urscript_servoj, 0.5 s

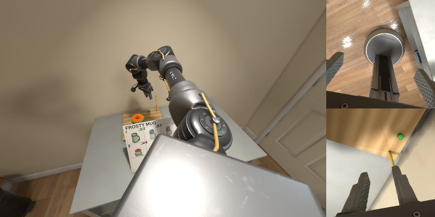R joints 108 59 -134 57 -74 9 16, 475 -719 252, -9 -25 -97, 95 -31 -1, 35. L joints 137 24 -90 124 -80 46 -165, 363 136 536, 0 0 -100, 0 -100 0, 110. Torso joints 857. Base. Head -67 40. Camera 84 -79 762, 30 -70 -65, -92 -39 0
servoj([1.8767, 1.0231, -2.3458, 0.9937, -1.2980, 0.1528, 0.2728]) # right
rq_move(173) # right
servoj([2.3908, 0.4163, -1.5686, 2.1603, -1.3885, 0.8043, -2.8882]) # left
rq_move(0) # left
set_torso([0.857])
set_base([0.000, 0.000, 0.0000])
set_head([-1.1697, 0.7028])

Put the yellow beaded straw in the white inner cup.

servoj([1.6425, 1.0122, -2.2344, 0.5336, -1.1307, 0.2234, -0.3814]) # right
servoj([2.3839, 0.4216, -1.5688, 2.1704, -1.3845, 0.7969, -2.8821]) # left
set_torso([0.860])
set_base([0.000, 0.000, 0.0002])
set_head([-1.1668, 0.7022])
